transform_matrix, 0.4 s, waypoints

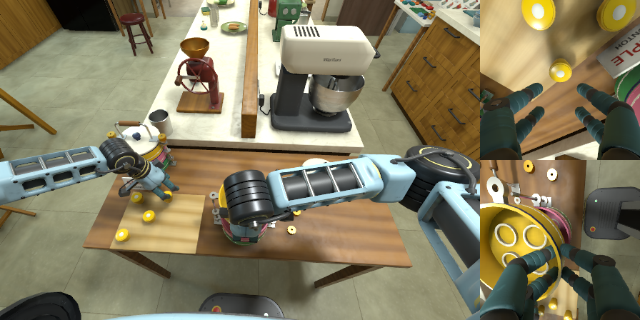R 310 4 184, 18 0 -98, -98 0 -18, 0, tips 18 -6 129, 19 6 129, -19 6 130, -19 -6 130. L 456 271 86, 20 -19 -96, 70 71 0, 44, tips 19 30 131, 19 -30 131, -19 -30 131, -19 30 131. Base. Head 4 53. Camera 128 7 682, 60 4 -80, 6 -100 0
right matrix: 0.004 -0.984 0.179 0.310 -1.000 -0.004 0.000 0.004 0.001 -0.179 -0.984 0.184; gripper: 0.000; thumb: 0.018 -0.006 0.129; index: 0.019 0.006 0.129; middle: -0.019 0.006 0.130; ring: -0.019 -0.006 0.130
left matrix: -0.687 0.700 0.196 0.456 0.673 0.714 -0.195 0.271 -0.276 -0.002 -0.961 0.086; gripper: 0.044; thumb: 0.019 0.030 0.131; index: 0.019 -0.030 0.131; middle: -0.019 -0.030 0.131; ring: -0.019 0.030 0.131
base: 0.000 0.000 0.000
head: 0.065 0.919

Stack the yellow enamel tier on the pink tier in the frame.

right matrix: -0.003 -0.985 0.171 0.305 -1.000 0.003 -0.001 0.005 0.000 -0.171 -0.985 0.177; thumb: 0.018 0.020 0.112; index: 0.019 -0.030 0.099; middle: -0.019 -0.030 0.099; ring: -0.019 0.032 0.099
left matrix: -0.687 0.699 0.199 0.456 0.670 0.716 -0.197 0.270 -0.280 -0.002 -0.960 0.086; index: 0.019 -0.031 0.131; middle: -0.019 -0.029 0.131
base: 0.000 0.001 0.001
head: 0.064 0.918
